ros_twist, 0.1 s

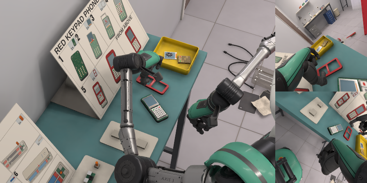R 314 48 11, -25 -13 -96, 86 44 -28, 0, tips 21 44 80, 17 48 125, 6 44 74, -10 40 66, -22 38 60. L 573 51 47, 4 -16 -99, -33 93 -16, 31, tips 15 -16 110, 15 -80 114, 7 -43 74, -10 -40 66, -21 -39 59. Base. Camera -148 690 1164, 49 -39 -78, -60 -80 2

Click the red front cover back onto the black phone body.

right_twist: {linear: {x: 0.000, y: 0.000, z: 0.000}, angular: {x: 0.00, y: 0.00, z: 0.00}}
right_gripper: {position: 0.000}
right_thumb: {thumb_x: 0.000, thumb_y: 0.000, thumb_z: 0.000}
right_index: {index_x: 0.000, index_y: 0.000, index_z: 0.000}
right_middle: {middle_x: 0.000, middle_y: 0.000, middle_z: 0.000}
right_ring: {ring_x: 0.000, ring_y: 0.000, ring_z: 0.000}
right_little: {little_x: 0.000, little_y: 0.000, little_z: 0.000}
left_twist: {linear: {x: -0.007, y: 0.000, z: -0.058}, angular: {x: 0.36, y: 0.09, z: 0.00}}
left_gripper: {position: 0.031}
left_thumb: {thumb_x: -0.001, thumb_y: -0.023, thumb_z: -0.007}
left_index: {index_x: 0.009, index_y: 0.033, index_z: -0.010}
left_middle: {middle_x: 0.000, middle_y: 0.009, middle_z: -0.014}
left_ring: {ring_x: 0.003, ring_y: 0.000, ring_z: -0.020}
left_little: {little_x: 0.000, little_y: 0.010, little_z: -0.012}
cmd_vel: {linear: {x: 0.000, y: 0.000}, angular: {z: 0.00}}
